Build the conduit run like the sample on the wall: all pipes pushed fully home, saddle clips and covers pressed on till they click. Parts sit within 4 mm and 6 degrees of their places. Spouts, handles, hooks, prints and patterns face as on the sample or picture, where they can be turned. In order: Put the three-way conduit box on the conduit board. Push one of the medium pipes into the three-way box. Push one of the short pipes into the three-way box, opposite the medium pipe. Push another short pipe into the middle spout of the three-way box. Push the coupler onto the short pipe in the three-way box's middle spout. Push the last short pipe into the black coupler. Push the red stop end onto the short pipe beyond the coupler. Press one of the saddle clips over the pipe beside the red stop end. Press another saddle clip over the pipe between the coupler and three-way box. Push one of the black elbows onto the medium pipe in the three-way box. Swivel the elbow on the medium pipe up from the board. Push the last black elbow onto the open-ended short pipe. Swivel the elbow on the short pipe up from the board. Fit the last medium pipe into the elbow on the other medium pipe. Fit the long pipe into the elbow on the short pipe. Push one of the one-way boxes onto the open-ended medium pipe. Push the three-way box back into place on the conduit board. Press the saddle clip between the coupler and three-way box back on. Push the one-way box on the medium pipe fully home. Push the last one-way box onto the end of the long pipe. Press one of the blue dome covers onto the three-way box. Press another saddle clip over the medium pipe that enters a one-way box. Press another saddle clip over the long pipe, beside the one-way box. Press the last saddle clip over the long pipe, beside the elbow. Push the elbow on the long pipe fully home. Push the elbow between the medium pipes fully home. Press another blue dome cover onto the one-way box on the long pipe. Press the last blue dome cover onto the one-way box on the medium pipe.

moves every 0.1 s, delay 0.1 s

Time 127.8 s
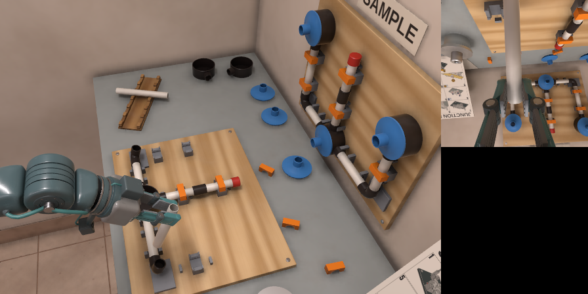C546 R484654353572565524471496596018e418617334

hold
hold
hold
hold
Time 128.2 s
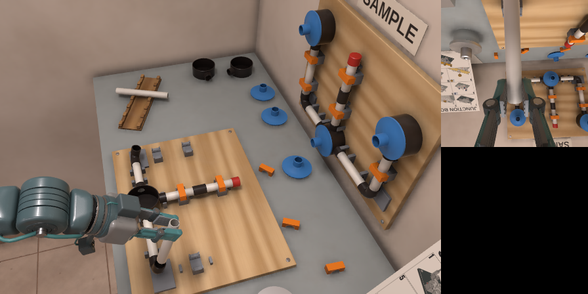C546 R485655348575561524470498595018e417620329

R499503500500501500500
R499505500
R498508499
R498508499
R497507499
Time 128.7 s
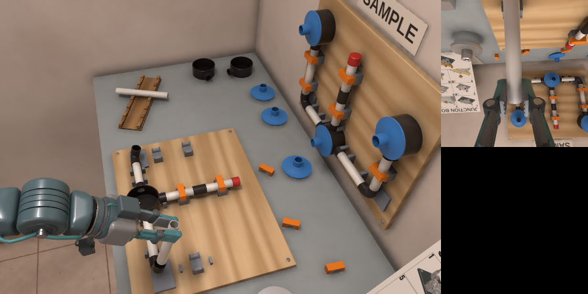C546 R484656348575561524471498596018e417621330

R498506500
R498505500
R499506500
R498507499
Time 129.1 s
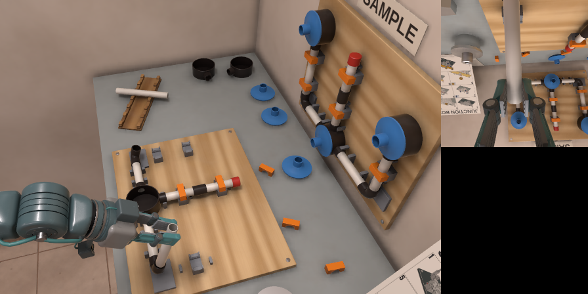C546 R484658347575561524471498596018e416622329

R497507499
R497507499
hold
hold
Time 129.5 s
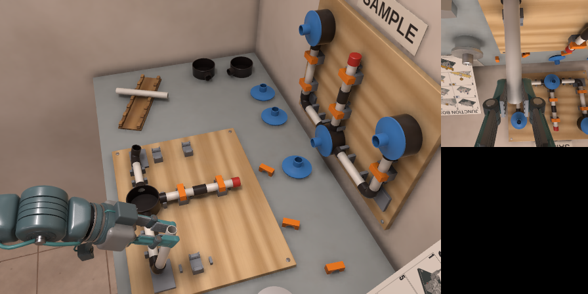C546 R483660347576561524471499596018e415624329

hold
R499506500501500502500
R498509499
R498511498502501502500
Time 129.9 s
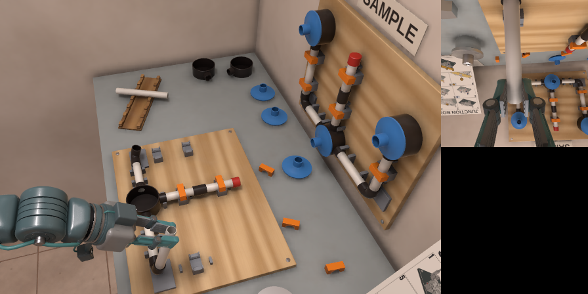C546 R483660347576561524471498596018e415624329

R497513497503501502500
R497513497
R498513498502500502500
R498511499
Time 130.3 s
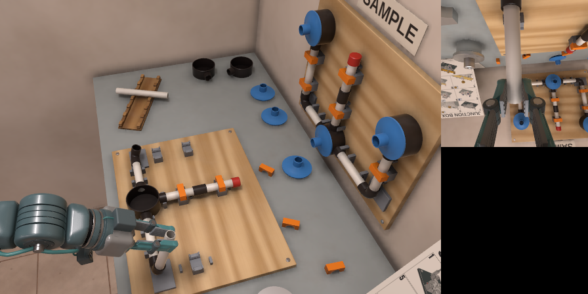C546 R482662346576560525472495596018e415626328

hold
R499508500500500502500
hold
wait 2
R500505502498499502500
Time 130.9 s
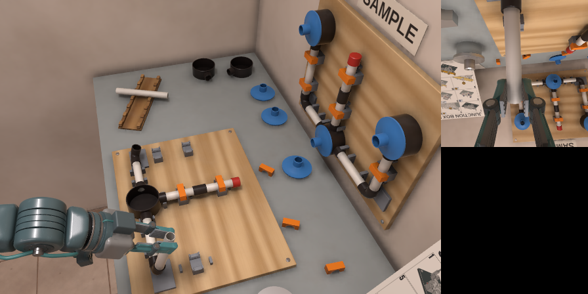C546 R482663345576560525473494596018e415627327

R501502505497499503500
R508502509493498508500
R516504512490498515500
R527510515487498525500
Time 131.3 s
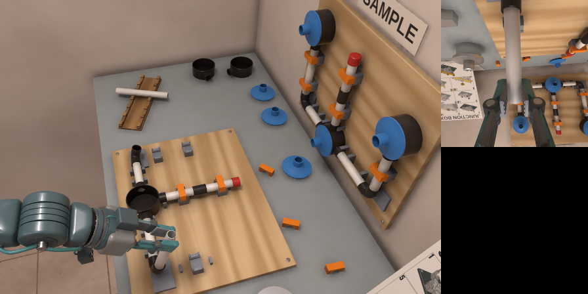C546 R483663347573564523472497596018e416625329

R535517516486498534500
R540526515486498541500
R541533514486499545500
R537540511487500547500
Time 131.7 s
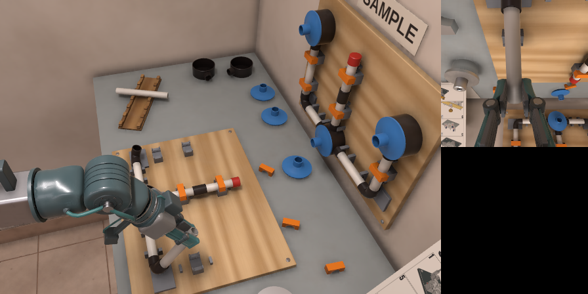C546 R494668352544589512469502595018e439619338

R532545510487500547500
R525546507488501545500
R518544504489501540500
R511537501491502532500
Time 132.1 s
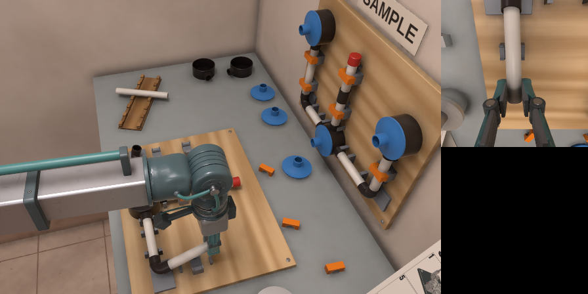C546 R504682355496600497468501595018e478623350

R506529499493502525500
R503520499495502517500
R501514499497502511500
R500508500498501506500
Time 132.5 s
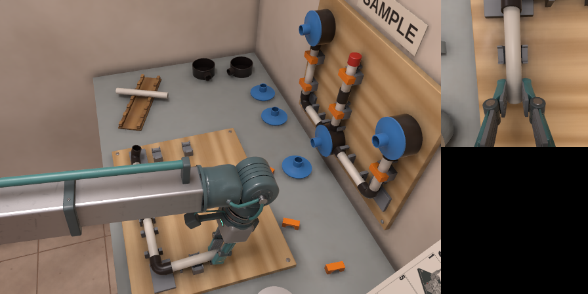C546 R506692355469594490470500595018e499635355

hold
hold
hold
R500501500500500500510
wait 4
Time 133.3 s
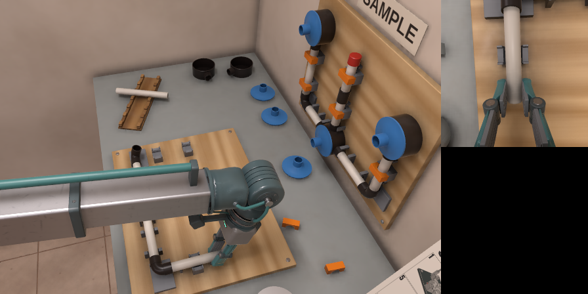C546 R506693355465593488470501595018e502637356

hold
hold
hold
R500498500
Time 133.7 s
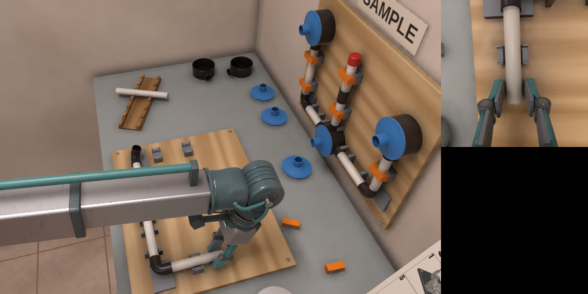C546 R506693355465593488470501595028e502638356

R500491500
R500483501
R499476503
R496474509500501500500
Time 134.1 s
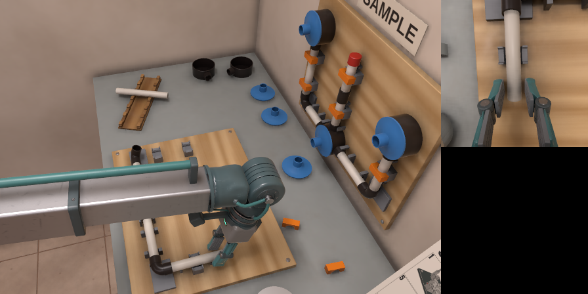C546 R506690355465593488470501595028e502636356

R489477526500503500500
R481483544500504500500
R474490563500505500500
R469495574500506500500
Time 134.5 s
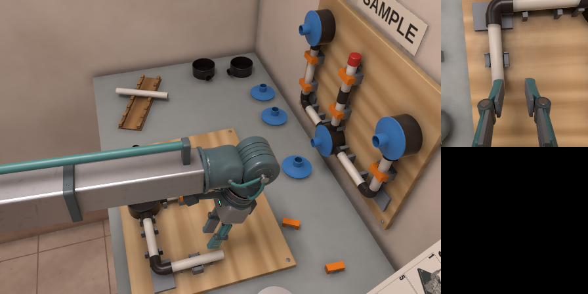C546 R502683364465593489473501596028e499629361

R467497580501507500500
R466499582501507500500
R465499583501507500500
R465500583500507500500
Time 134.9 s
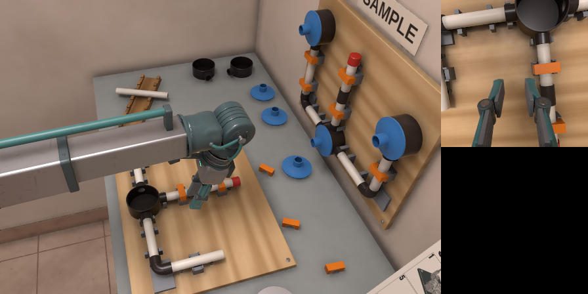C546 R491682389464593492480501598028e490628381

R465500583500507500500
R465500583501507500500
R466500583501507500500
R465500583501507500500
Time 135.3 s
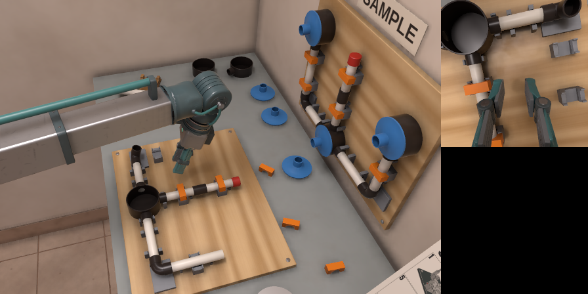C546 R480682415464593495487501599028e480628403

R466500583501507500500
R465500583501507500500
R465500583501507501500
R465500583500507501500
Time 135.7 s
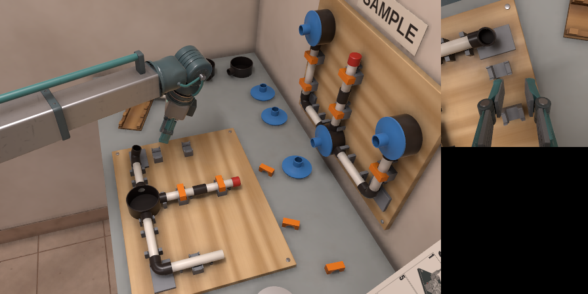C546 R468682441464593498495500600028e470628424

R465500583500507501500
R465500583500507500500
R465501583501507500500
R466502582501507500500
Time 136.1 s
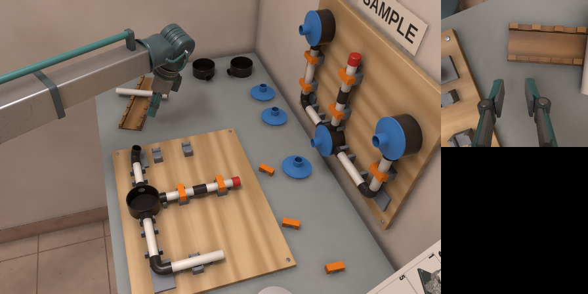C546 R456682468463593500503501600028e461628447

R467506579501506501500
R470511573501506501500
R477515555
R485517536501503500500
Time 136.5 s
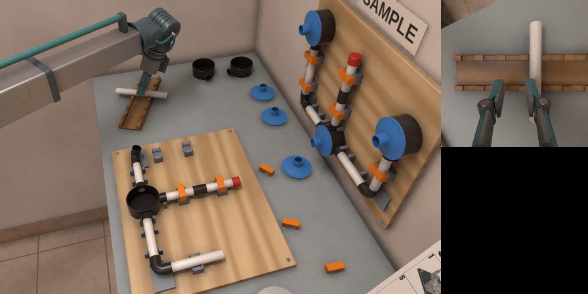C546 R446684493463593503510500600028e452629469

R492513518
R497508507
hold
hold
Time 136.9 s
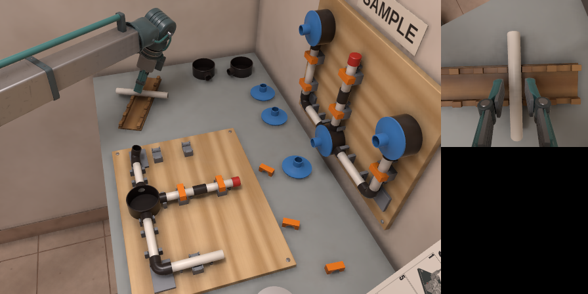C546 R443688499463593504511500599028e448633477

hold
R500508500500501501500
R500515500
R500521499
R501520500
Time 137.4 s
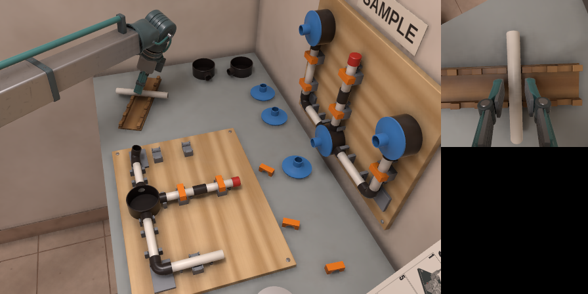C546 R443690499463593505512500599028e449635477

R500514499
hold
hold
R500500500500500500480
